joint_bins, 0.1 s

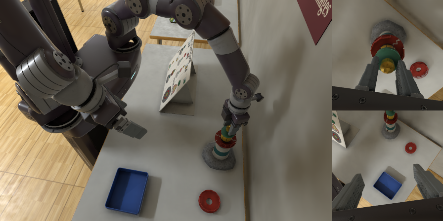R joints 22 -14 -2 148 39 46 73, 291 -172 500, 30 37 -88, 84 -54 5, 94. L joints -12 52 21 67 0 40 -131, 538 88 236, 0 0 -100, 61 -80 0, 34. Torso joints 853. Base. Camera 501 -413 917, -26 56 -78, 92 39 -3

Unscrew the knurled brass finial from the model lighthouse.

128 128 128 128 128 128 128 255 128 128 128 128 129 128 127 92 128 128 128 128
